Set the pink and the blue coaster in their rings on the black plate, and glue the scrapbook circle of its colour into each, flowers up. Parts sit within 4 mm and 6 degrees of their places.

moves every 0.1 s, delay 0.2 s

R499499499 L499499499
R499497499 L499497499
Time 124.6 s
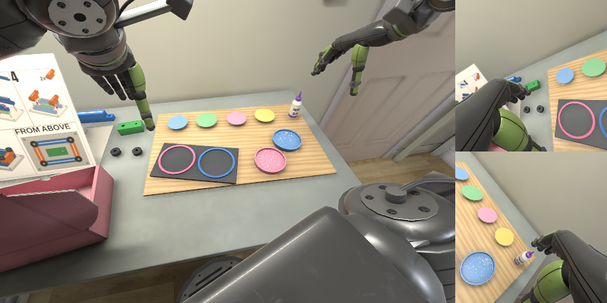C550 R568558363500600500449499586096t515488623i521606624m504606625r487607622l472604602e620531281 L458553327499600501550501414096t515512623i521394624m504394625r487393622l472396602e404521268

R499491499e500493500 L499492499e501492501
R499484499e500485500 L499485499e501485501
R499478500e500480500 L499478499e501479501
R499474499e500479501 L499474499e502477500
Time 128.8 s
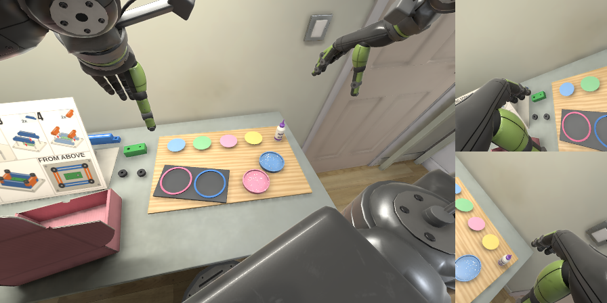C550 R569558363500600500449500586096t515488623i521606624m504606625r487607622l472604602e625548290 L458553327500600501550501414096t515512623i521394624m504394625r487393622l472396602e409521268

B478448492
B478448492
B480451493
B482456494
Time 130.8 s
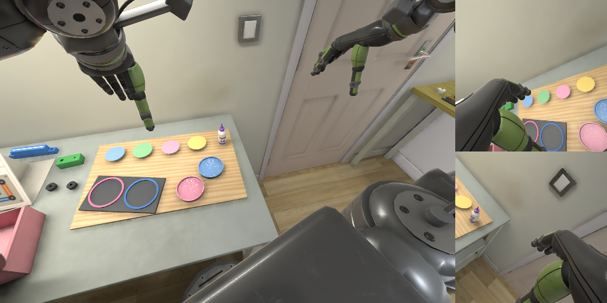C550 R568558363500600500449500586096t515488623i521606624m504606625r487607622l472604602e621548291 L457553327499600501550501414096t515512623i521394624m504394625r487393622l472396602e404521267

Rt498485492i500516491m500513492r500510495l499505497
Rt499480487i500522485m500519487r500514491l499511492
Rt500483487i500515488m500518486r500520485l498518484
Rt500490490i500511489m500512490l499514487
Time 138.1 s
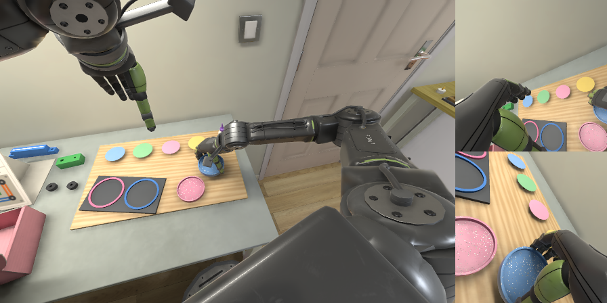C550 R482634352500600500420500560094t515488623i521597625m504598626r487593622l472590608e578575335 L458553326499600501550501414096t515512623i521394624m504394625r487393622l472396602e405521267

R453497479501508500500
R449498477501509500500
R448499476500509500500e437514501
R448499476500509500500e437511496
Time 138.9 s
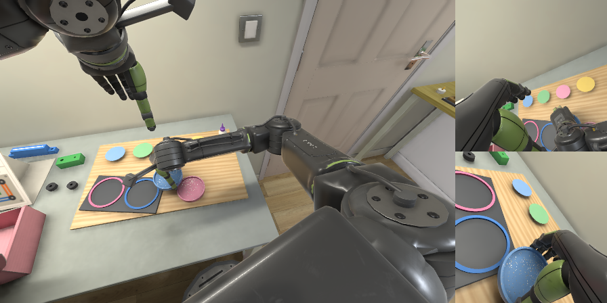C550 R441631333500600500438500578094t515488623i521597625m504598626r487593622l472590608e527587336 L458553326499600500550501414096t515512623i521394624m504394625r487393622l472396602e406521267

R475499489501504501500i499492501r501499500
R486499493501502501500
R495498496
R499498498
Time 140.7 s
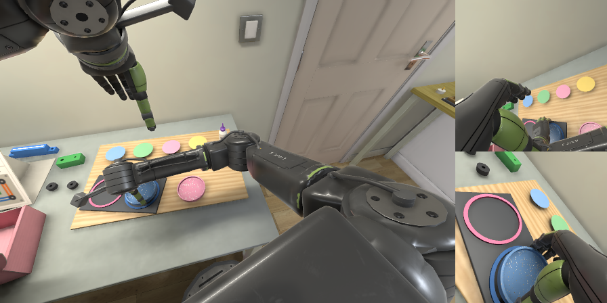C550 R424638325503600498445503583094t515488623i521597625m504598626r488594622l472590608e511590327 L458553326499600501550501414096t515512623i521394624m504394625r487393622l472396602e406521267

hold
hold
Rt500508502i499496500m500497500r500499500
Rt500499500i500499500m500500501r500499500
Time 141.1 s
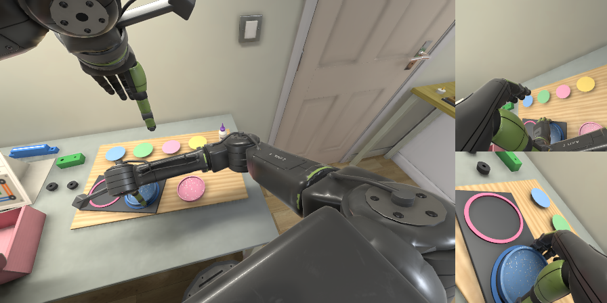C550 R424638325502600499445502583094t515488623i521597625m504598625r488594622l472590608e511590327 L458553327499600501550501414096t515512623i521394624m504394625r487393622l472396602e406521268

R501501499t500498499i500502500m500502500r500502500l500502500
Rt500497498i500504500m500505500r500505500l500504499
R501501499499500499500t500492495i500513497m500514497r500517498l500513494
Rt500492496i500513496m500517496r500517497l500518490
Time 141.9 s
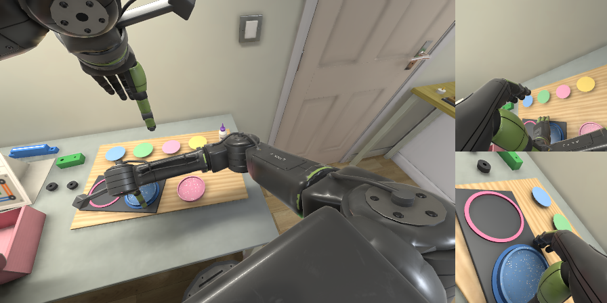C550 R424639325503600498445503583096t515479619i521612621m504614622r488612619l472609599e511590327 L458553327499600501550501414096t515512623i521394624m504394625r487393622l472396602e406521267

Rm500499500
hold
hold
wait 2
R501497499
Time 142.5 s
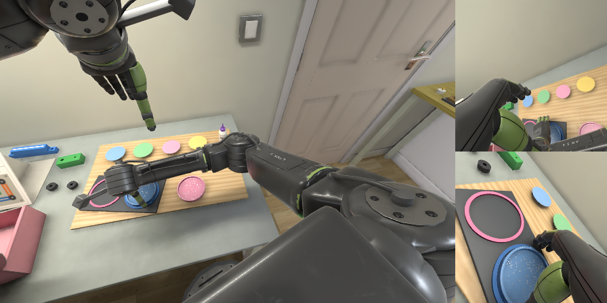C550 R424639325503600498445503583096t515482620i521612621m504613622r488613618l472610598e511590327 L458553326499600501550501414096t515512623i521394624m504394625r487393622l472396602e406521267

R501493500
R501487500
R501484499
R500483499
R500485500
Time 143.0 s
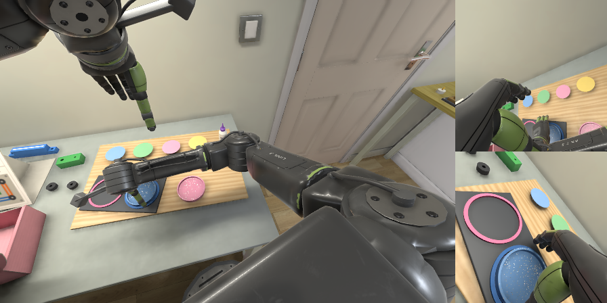C550 R424636325503600498445503583096t515482620i521612621m504613622r488613618l472610598e511589327 L458553326499600501550501414096t515512623i521394624m504394625r487393622l472396602e406521267

R501489499
R501494499e499495502
Re499495502
hold
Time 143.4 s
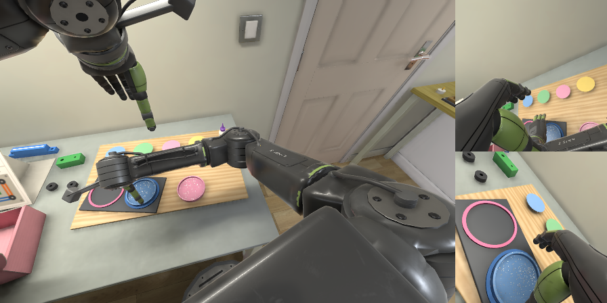C550 R424631325503600498445503583096t515482620i521612621m504613622r488613618l472610598e510587328 L458553326499600501550501414096t515512623i521394624m504394625r487393622l472396602e406521268

hold
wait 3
R502500499
hold
R501499499
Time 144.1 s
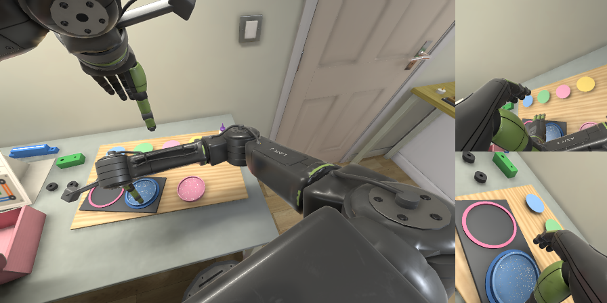C550 R424630325503600498445503583096t515482620i521612621m504613622r488613618l472610598e510586329 L458553326499600501550501414096t515512623i521394624m504394625r487393622l472396602e406521268

hold
R502498500500499500500
R509499500500496500500
R519499501500492501500
R536499502500484501500
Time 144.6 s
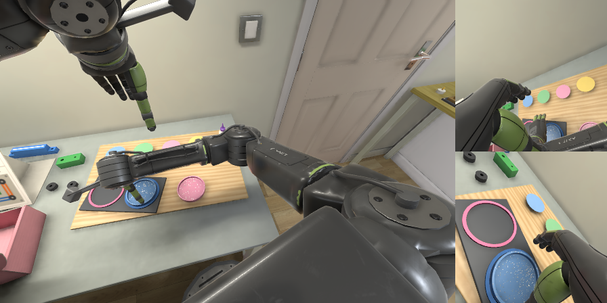C550 R425630325503600498444503582096t515482620i521612621m504613622r488613618l472610598e511586329 L458553326499600501550501414096t515512623i521394624m504394625r487393622l472396602e406521268

R551498503500477501500
R560498504500473501500
R562498504500472501500e579486515
R556498503500474501500e573482508
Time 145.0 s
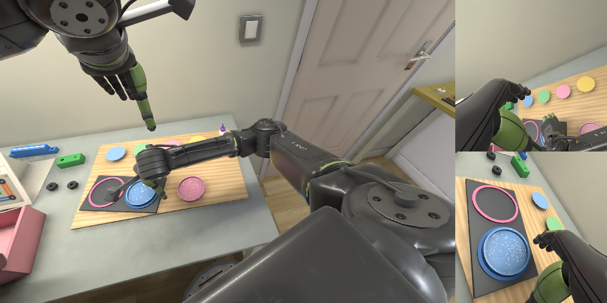C550 R445630327502600500420502560096t515482620i521612621m504613622r488613618l472610598e537586338 L458553326499600501550501414096t515512623i521394624m504394625r487393622l472396602e406521267

R547498502499478501500e561483501
R532499501499485501500e542487498
R519499500500491500500
R508499500500496500500
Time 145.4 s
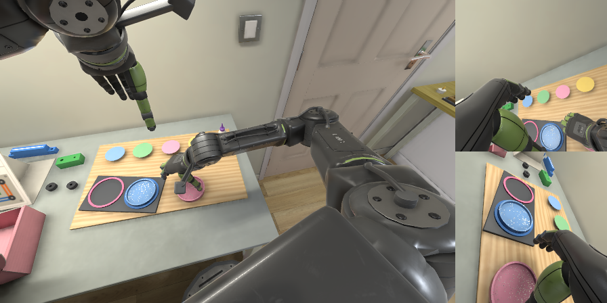C550 R463630328500600500406500534096t515482620i521612621m504613622r488613618l472610598e558580340 L458553327499600501550501414096t515512623i521394624m504394625r487393622l472396602e405521267

R502499500
hold
hold
hold
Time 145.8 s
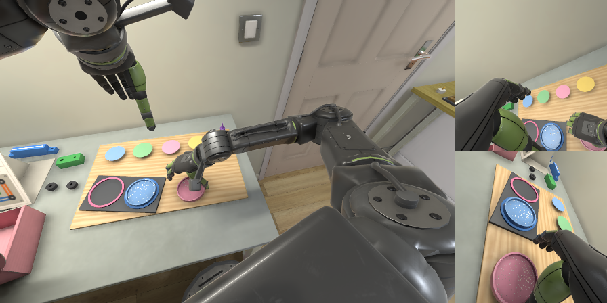C550 R467630329500600500404500528096t515482620i521612621m504613622r488613618l472610598e566577339 L458553327499600500550501414096t515512623i521394624m504394625r487393622l472396602e405521267

hold
hold
R499499498
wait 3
R499502499
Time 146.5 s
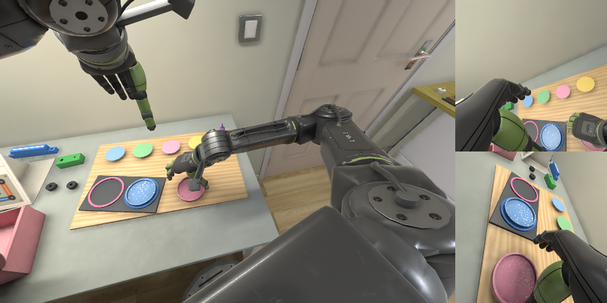C550 R467630329500600500404500528096t515482620i521612621m504613622r488613618l472610598e565578339 L458553327499600501550501414096t515512623i521394624m504394625r487393622l472396602e405521267

R499507499
R499513499
R500518499
R500518499
R500515499
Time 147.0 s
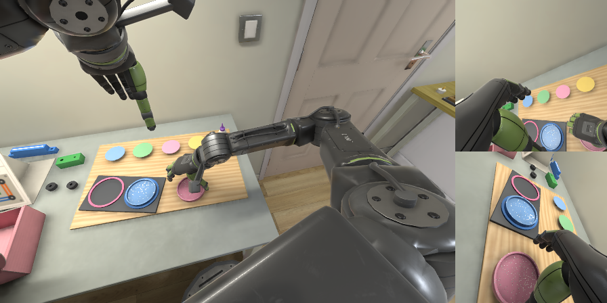C550 R467634329500600500404500528096t515482620i521612621m504613622r488613618l472610598e565580338 L458553327499600501550501414096t515512623i521394624m504394625r487393622l472396602e405521267

R500510499
R499506499
R499504499
R500502499
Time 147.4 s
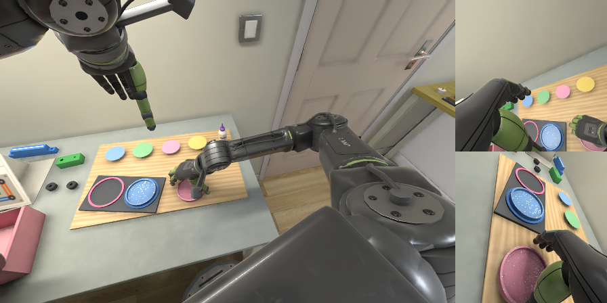C550 R467640329500600500404500528096t515482620i521612621m504613622r488613618l472610598e565583337 L458553327499600500550501414096t515512623i521394624m504394625r487393622l472396602e405521267

R500500499
hold
hold
Rt500511505i500490505m500488504r500488503l500490507
Rm500488503
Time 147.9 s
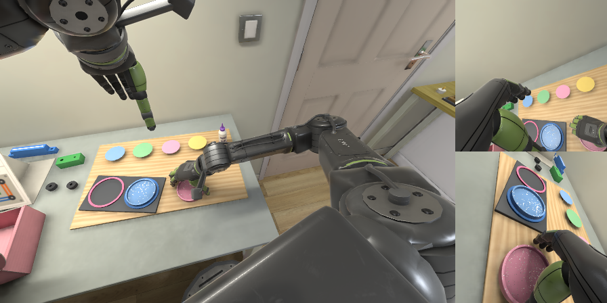C550 R467641329500600500404500528096t515482620i521612621m504613622r488613618l472610598e565583337 L458553327499600501550501414096t515512623i521394624m504394625r487393622l472396602e405521267

Rt500511504i500489504m500489503l500490506
Rt500509501i500490501m500494500r500493501l501493503
Rt499500500i500497501m500499500l501497501
Rt500505501i500497501m500498500
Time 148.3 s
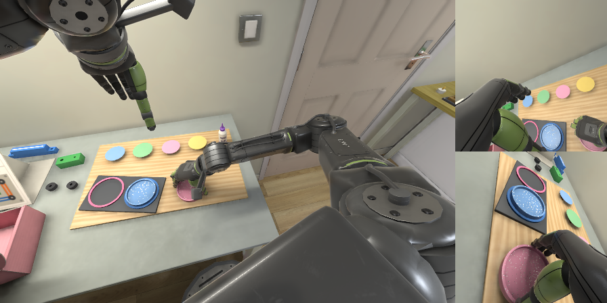C550 R467641329500600500404500528096t515490624i521602625m504602625r488601621l472599605e565583337 L458553327499600501550501414096t515512623i521394624m504394625r487393622l472396602e405521267

Rt500511503i500496502m500498501
hold
Rt500514503i499491501m500494500r500496500l500497502
Rt500513503i499489501
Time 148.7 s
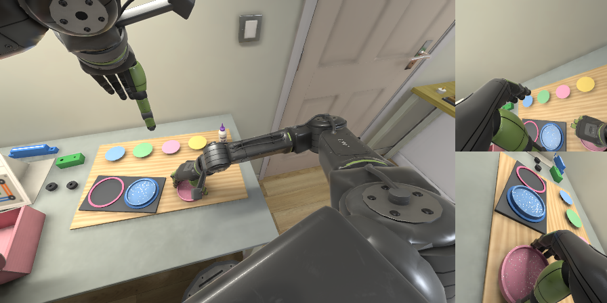C550 R467641329500600500404500528096t515490624i521602625m504602625r488597622l473597606e565583337 L458553327499600500550501414096t515512623i521394624m504394625r487393622l472396602e405521267

Ri499490501m501493500r500499500
Ri500493501m501495500r500499500
hold
R500498498
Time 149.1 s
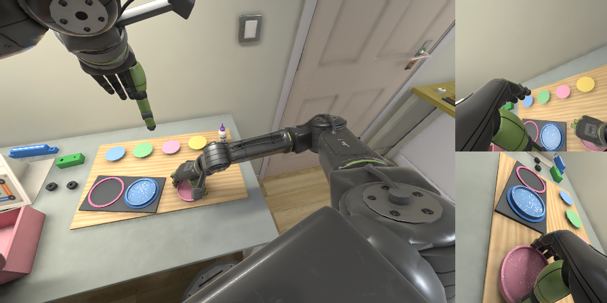C550 R467641329500600500404500528095t515490624i521600625m504600625r488596621l473594607e565583337 L458553327499600501550501414096t515512623i521394624m504394625r487393622l472396602e405521267

R500494498
R499487499
R498480500
R492479499
R481481498500499500500
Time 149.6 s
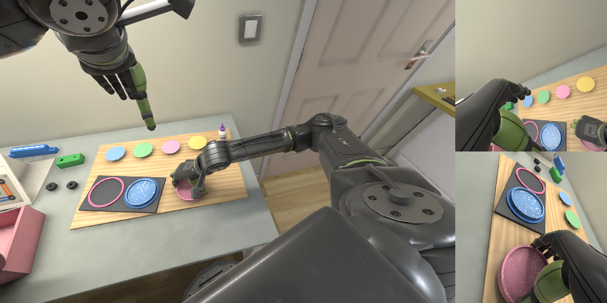C550 R467639329500600500404500528095t515490624i521600625m504600625r488596621l473594607e565582337 L458553327499600500550501414096t515512623i521394624m504394625r487393622l472396602e405521267

R465487498500498500500e464496508
R451493499
R442497499501498500500
R439499498501498500500
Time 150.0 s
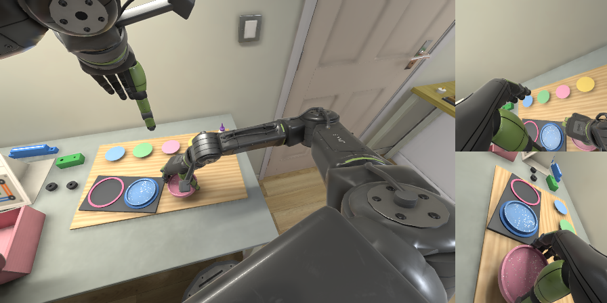C550 R458632329500600500404500527095t515490624i521600625m504600625r488596621l473594607e556580340 L458553327499600501550501414096t515512623i521394624m504394625r487393622l472396602e405521267

R438498498500498500500
R438499499500498500500e441496489
R438499499501498501500
R437499499501498501500
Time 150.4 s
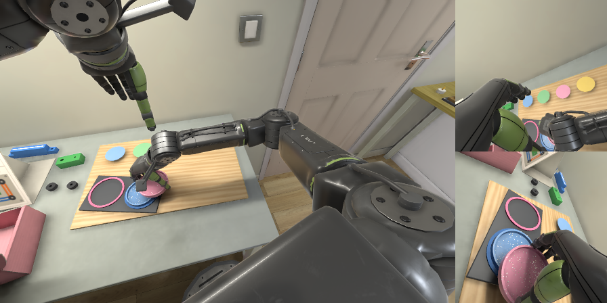C550 R433631328501600499403501524095t515490624i521600625m504600625r488596621l473594607e531581339 L458553326499600500550501414096t515512623i521394624m504394625r487393622l472396602e406521267

R441499499501498501500
R449498499e449484474
R461498500501499501500e461484476
R474498501
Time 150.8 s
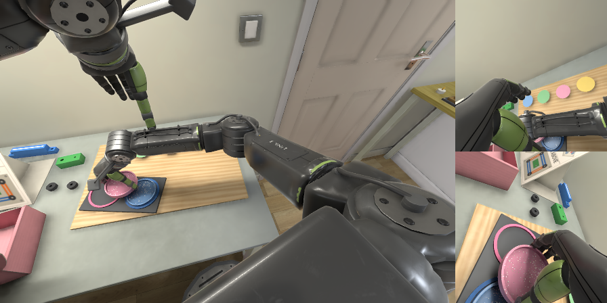C550 R406632328501600500402501521095t515490624i521600625m504601625r488596621l473594607e506579329 L458553326499600501550501414096t515512623i521394624m504394625r487393622l472396602e406521267

R487499500
hold
hold
R502499501500500501500
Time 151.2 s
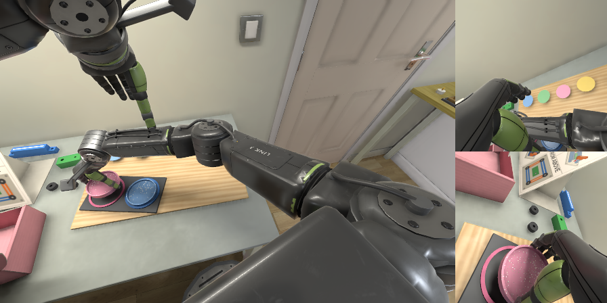C550 R393632327501600500402501520095t515490624i521600625m504601625r488596621l473594607e493574321 L459553326499600501550501414096t515512623i521394624m504394625r487393622l472396602e406521268

hold
Rt500513503i498494501r501498500
hold
hold
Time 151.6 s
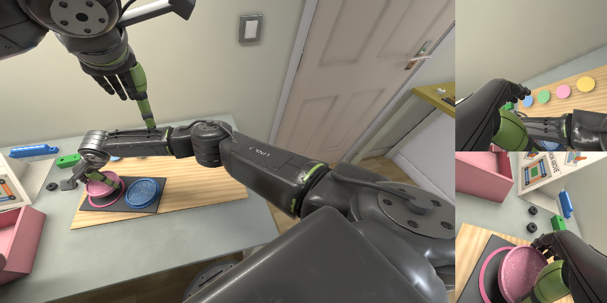C550 R393632328500600500402500520095t515490624i521600625m504601625r488596621l473594607e493575321 L458553326499600501550501414096t515512623i521394624m504394625r487393622l472396602e406521267

R503498500
hold
hold
R501498499
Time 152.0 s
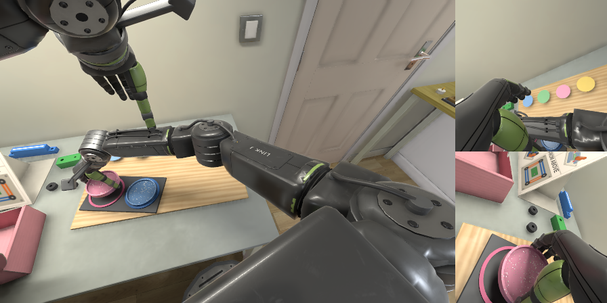C550 R393632328500600500402500520095t516490624i521600625m504600625r488596621l473594607e493575321 L458553326499600501550501414096t515512623i521394624m504394625r487393622l472396602e406521267

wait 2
R501500497501500500500
R501503495502500499500
R501508492503500498500
R500510491503500498500
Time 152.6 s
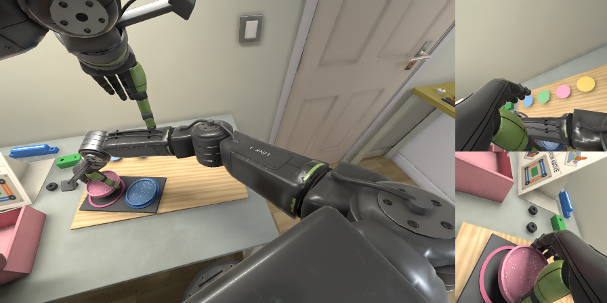C550 R393632327500600501402500520095t516490624i521600625m504600625r488596621l473594607e493575321 L458553326499600501550501414096t515512623i521394624m504394625r487393622l472396602e406521267

R500509492502500498500
R501507495
R502506498
R502504499
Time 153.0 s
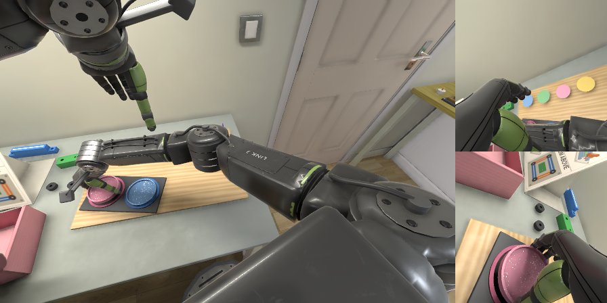C550 R393636325504600504402503520095t516490624i521600625m504600625r488596621l473594607e491576319 L458553326499600501550501414096t515512623i521394624m504394625r487393622l472396602e406521268

R501502500
R501501500
hold
hold
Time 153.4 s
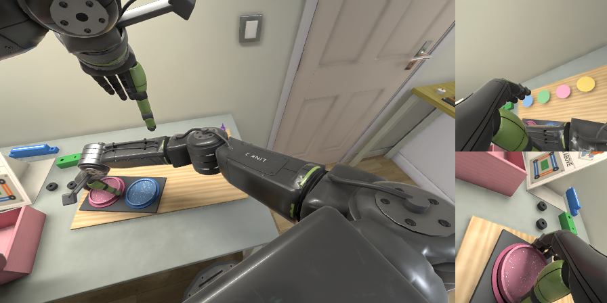C550 R393639325503600504402502520095t516490624i521600625m504600625r488596621l473594607e491577318 L458553326499600501550501414096t515512623i521394624m504394625r487393622l472396602e406521267

Rt499506502i500497501m500497501r500499500
Rt500499500i500499500m500499500r500499500
Rt500498499i500502500m500502500r500502500l500502499
Rt500497499i500503500m500505500r500505500l500504498
Rt500493496i500511496m500513497r500514498l500511494
Rt500492496i500510496m500512497r500515497l499516491
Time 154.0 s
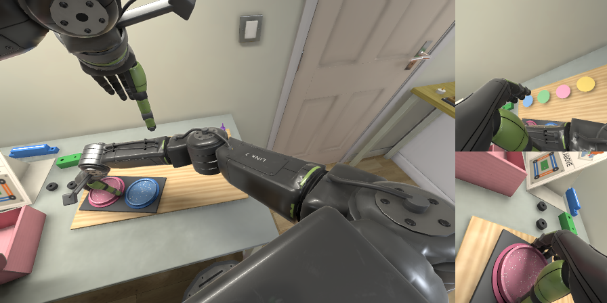C550 R393639325503600505402502520096t516487623i521602625m504601625r488596621l473594607e491577318 L458553326499600501550501414096t515512623i521394624m504394625r487393622l472396602e406521268

Rt499496497i500508496m500507497
Rm500501499
Ri500500499
hold
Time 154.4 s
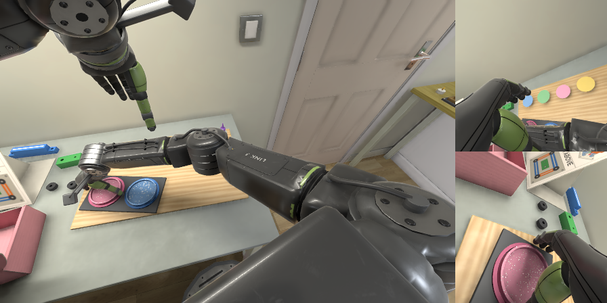C550 R393639325504600504402503520096t515481619i521612621m504613622r488612619l472609599e491577318 L458553326499600501550501414096t515512623i521394624m504394625r487393622l472396602e406521267

R501498499
R501497499i500500501
R502493499
R502487499
R501483500
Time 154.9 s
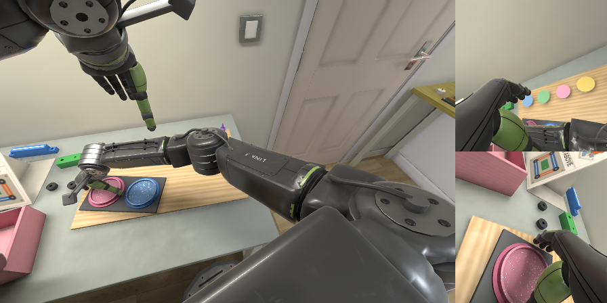C550 R393638324504600504402503520096t515482619i521612621m504612622r488612618l472610598e491577318 L458553326499600501550501414096t515512623i521394624m504394625r487393622l472396602e406521268

R501482500
R502486500
R501490499
R501494499
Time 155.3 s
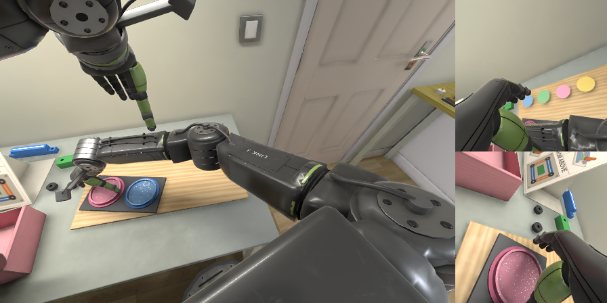C550 R393633325504600505402503520096t515482619i521612621m504612622r488612618l472610598e491575319 L458553326499600501550501414096t515512623i521394624m504394625r487393622l472396602e406521267

hold
hold
hold
Rt500500501
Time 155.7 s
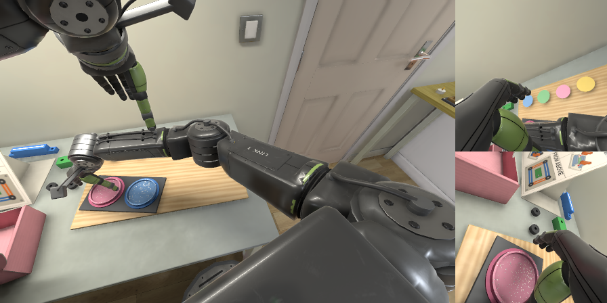C550 R393630324504600504402503520096t515482619i521612621m504612622r488612618l472610598e492573320 L458553326499600501550501414096t515512623i521394624m504394625r487393622l472396602e406521267

Rt500501501i501498501m501499501r500492502
Rt500503502i502496502m502497502r500459499l501478509
Rt501505503i502495503m502495503r501433473l505445502
Rt501505503i502496502m502495503r502440454l507432474
Rt500504502r502469451l505453454
Rr500493472l502483461
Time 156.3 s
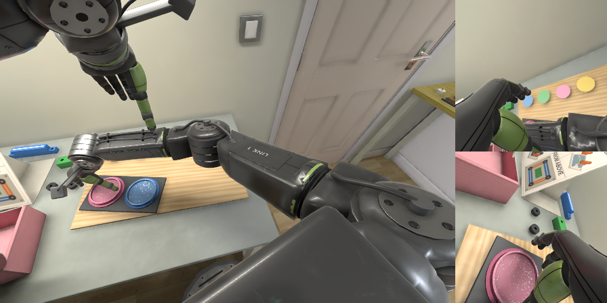C550 R393630324504600504402503520096t515486622i523607624m506608624r489547596l476556600e492573320 L458553326499600501550501414096t515512623i521394624m504394625r487393622l472396602e406521267

Rr501500489l500500483
Rr500501497l500500495
R505497501500502502500t500511501i500485501m500488500r501500498l501500497
R511496503500505504500r500500499l501500498e513500513
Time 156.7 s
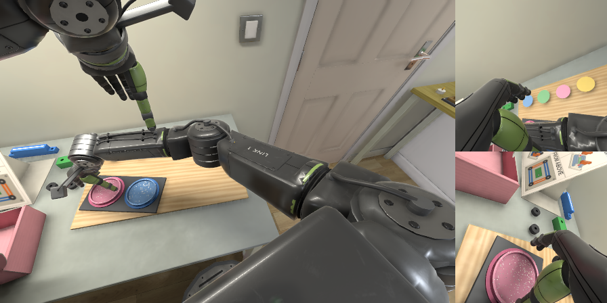C550 R393630324504600504402503520096t515488623i524606624m506607625r490540567l478539562e492573320 L458553326499600501550501414096t515512623i521394624m504394625r487393622l472396602e406521267

R522495508499510507500t500513501i500487501m500489500e527501523
R534491514498516512500t500512500i500489500m500488500
R543490517498521515500t500512500i500490500m500488500
R547488518497524517500t500505500i500497500m500489500
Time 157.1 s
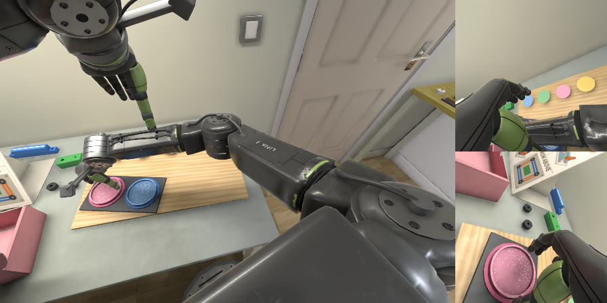C550 R401628329493600504406492534073t515503625i524589626m506592626r490540566l479539560e504575330 L458553326500600501550501414096t515512623i521394624m504394625r487393622l472396602e406521268

R547487518497525517500t500504500i500497500m500495500
R547488518498525517500t500503500i500498500
R547489517498525518500t501516499i499491499m500494499r500500498l500500498e549523502
R547489518497525518500t500504500i500498500m500496500r500500499l500500499
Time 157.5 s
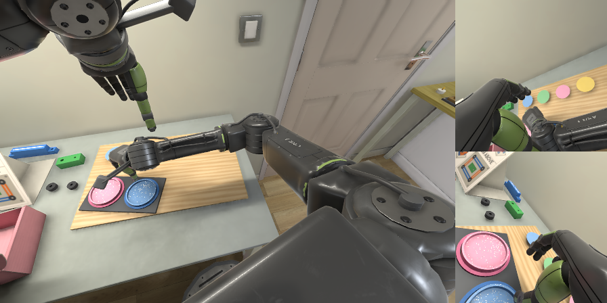C550 R418624336472596506426474562058t515509624i524583626m506582626r490540566l479539560e522582336 L458553326499600501550501414096t515512623i521394624m504394625r487393622l472396602e405521267

R546491519497525517500t500499500i500501500m500501500r500500501l500500501
R545494518498525517500m500503500r500500501l500500501
R545496518498525517500e535519487
R545499518498525517500e532516487
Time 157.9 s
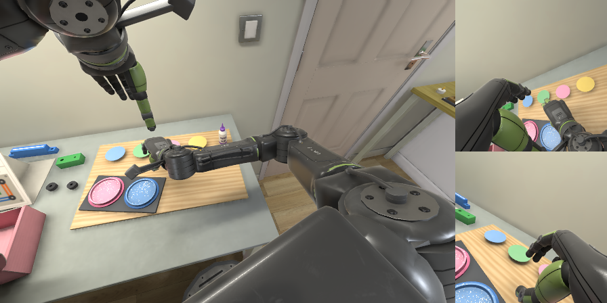C550 R437619345451586517463462585050t515515624i523580625m506580625r490540566l479539559e543592335 L458553326499600501550501414096t515512623i521394624m504394625r487393622l472396602e405521267

R545501518498525517500e529516485
R544504518497525517500e526516483
R544506518497525517500e522514483
R544509518498526517500e519513483
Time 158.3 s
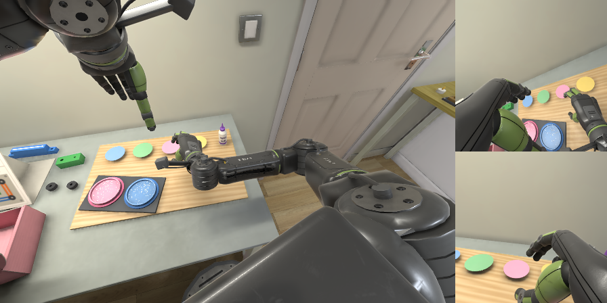C550 R457618354440572535507461592054t515513624i523581625m506581625r490540566l478539560e558599329 L458553327499600500550501414096t515512623i521394624m504394625r487393622l472396602e405521267

R543510518498526517500e516512483
R543509518498525517500e514511484
R543509517498525517500e512510485
R542509517498525518500e509513481
